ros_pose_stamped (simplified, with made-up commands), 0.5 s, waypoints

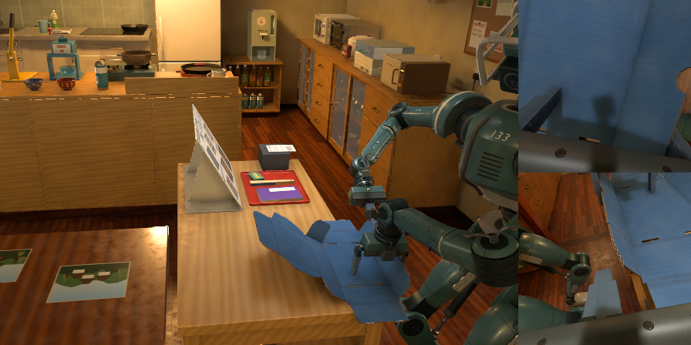R 311 -176 112, 1 85 -53, 100 -1 0, 0. L 390 51 94, 3 -22 -98, -100 1 -3, 110. Base. Camera 882 1077 847, -14 -91 -40, -99 15 3
right_pose: {position: {x: 0.3113, y: -0.1756, z: 0.1117}, orientation: {x: -0.621, y: -0.617, z: -0.343, w: 0.339}}
right_gripper: {position: 0.0000}
left_pose: {position: {x: 0.3899, y: 0.0507, z: 0.0945}, orientation: {x: 0.696, y: -0.709, z: 0.088, w: 0.065}}
left_gripper: {position: 0.1100}
base: {forward: 0.0000, left: 0.0000, turn_left: 0.000}

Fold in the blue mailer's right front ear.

right_pose: {position: {x: 0.3690, y: -0.1468, z: 0.1300}, orientation: {x: -0.621, y: -0.618, z: -0.342, w: 0.341}}
right_gripper: {position: 0.0002}
left_pose: {position: {x: 0.3898, y: 0.0518, z: 0.0859}, orientation: {x: 0.698, y: -0.708, z: 0.075, w: 0.076}}
